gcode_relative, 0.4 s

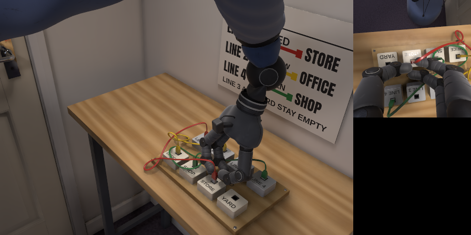R 390 -780 59, -16 27 -95, 76 65 6, 0, tips 0 -11 159, 15 15 162, -15 1 156. Base. Camera -202 -790 605, 82 15 -55, 19 -98 1

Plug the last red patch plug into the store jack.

G91 G1 X-0.6 Y0.3 Z-4.6
